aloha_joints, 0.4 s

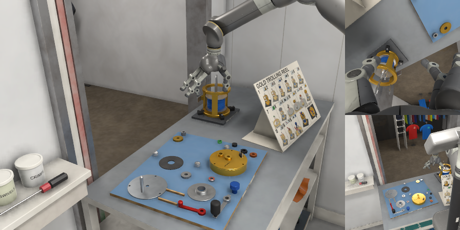R joints 16 50 13 70 -34 64 -69, 763 -122 993, 11 -8 -99, 61 79 0, 108, tips 0 -71 176, 30 124 157, 0 61 178, -30 124 157. Torso joints 819. Base. Camera 105 1147 1522, 52 -75 -41, -83 -55 -4
[0.274, 0.872, 0.221, 1.227, -0.591, 1.115, -1.198, 0.71, 0.000, -0.071, 0.176, 0.030, 0.124, 0.157, 0.000, 0.061, 0.178, -0.030, 0.124, 0.157, 0.819, 0.000, 0.000, 0.000]

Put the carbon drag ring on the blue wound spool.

[0.119, 0.833, 0.213, 1.371, -0.580, 1.019, -0.967, 0.56, 0.000, -0.058, 0.176, 0.030, 0.124, 0.157, 0.000, 0.049, 0.178, -0.030, 0.124, 0.157, 0.819, 0.000, 0.000, 0.000]
